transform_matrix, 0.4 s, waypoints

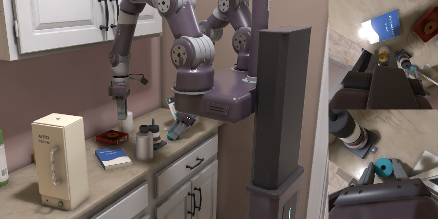R 395 -155 22, 40 41 -82, 72 -69 0, 50. L 418 132 179, -1 0 -100, 54 -84 -1, 27. Base. Camera -566 1116 614, 60 -75 -29, -79 -62 -1
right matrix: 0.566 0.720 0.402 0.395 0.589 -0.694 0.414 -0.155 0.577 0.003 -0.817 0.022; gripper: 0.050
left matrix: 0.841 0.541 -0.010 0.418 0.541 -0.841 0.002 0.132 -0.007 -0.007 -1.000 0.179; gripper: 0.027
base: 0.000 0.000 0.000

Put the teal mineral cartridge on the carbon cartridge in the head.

right matrix: 0.566 0.720 0.400 0.397 0.590 -0.694 0.414 -0.154 0.575 0.002 -0.818 0.065; gripper: 0.047
left matrix: 0.841 0.541 -0.010 0.418 0.541 -0.841 0.002 0.132 -0.008 -0.007 -1.000 0.179; gripper: 0.022
